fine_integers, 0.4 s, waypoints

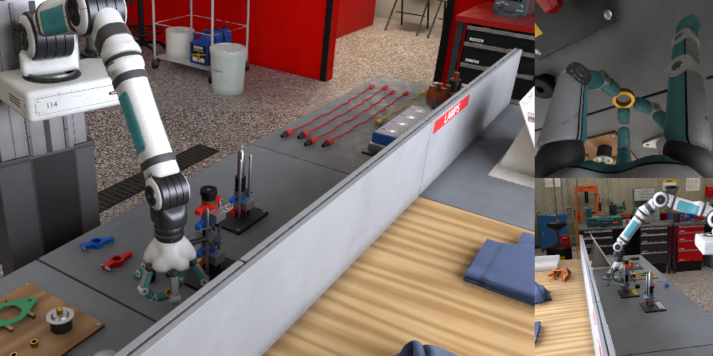R 674 -46 857, 2 0 -100, 50 -87 1, 27, tips 0 -21 131, 96 -31 143, 13 17 132, -13 17 132, -101 -33 139. Camera 1576 -612 1670, -66 60 -44, 65 75 5
67375,-4556,85687,30309,8076,238,2688,0,-2142,13137,9576,-3145,14264,1264,1706,13200,-1289,1743,13200,-10094,-3288,13927

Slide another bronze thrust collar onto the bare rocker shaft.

67010,-9346,93888,30545,6316,895,1227,0,-1798,12919,9971,-3282,13968,1075,1425,13037,-1162,1520,13036,-9984,-3248,14034
